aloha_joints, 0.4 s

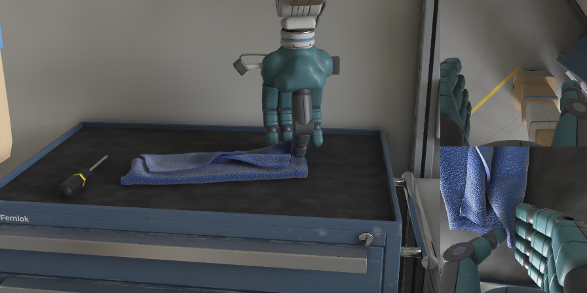R joints -14 75 63 82 -68 -1, 265 -785 41, 5 -4 -100, 86 -50 6, 13, tips 0 -25 180, 43 14 184, 14 14 184, -14 14 184, -43 14 184. L joints 49 13 57 15 -104 97, 652 241 98, 0 0 -100, 0 -100 0, 156, tips 0 97 180, 43 -93 183, 14 -93 183, -14 -93 183, -43 -93 183. Torso joints 728. Camera -586 -41 407, 79 -53 -32, -57 -82 -3
[0.859, 0.228, 0.990, 0.262, -1.822, 1.694, 1.00, 0.000, 0.097, 0.180, 0.043, -0.093, 0.183, 0.014, -0.093, 0.183, -0.014, -0.093, 0.183, -0.043, -0.093, 0.183, -0.244, 1.306, 1.105, 1.437, -1.184, -0.021, 0.08, 0.000, -0.025, 0.180, 0.043, 0.014, 0.184, 0.014, 0.014, 0.184, -0.014, 0.014, 0.184, -0.043, 0.014, 0.184, 0.728]

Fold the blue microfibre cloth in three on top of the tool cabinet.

[0.859, 0.228, 0.990, 0.262, -1.822, 1.694, 1.00, 0.000, 0.097, 0.180, 0.043, -0.093, 0.183, 0.014, -0.093, 0.183, -0.014, -0.093, 0.183, -0.043, -0.093, 0.183, -0.227, 1.311, 1.094, 1.436, -1.198, -0.026, 0.00, 0.000, -0.018, 0.180, 0.043, 0.004, 0.184, 0.014, 0.004, 0.184, -0.014, 0.004, 0.184, -0.043, 0.004, 0.184, 0.728]
